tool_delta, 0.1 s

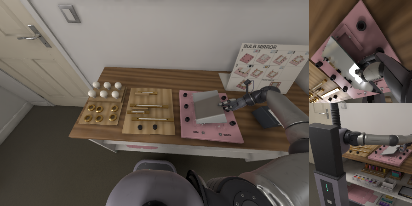R 378 504 328, -97 23 9, 23 97 -1, 0, tips 12 36 102, 20 48 105, 5 48 104, -9 37 46. Base. Head 3 56. Camera 582, 0 83 56, 100 0 0

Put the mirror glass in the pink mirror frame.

R498508500479501502500t500500499i500497499m499498499r500500500 B500500500
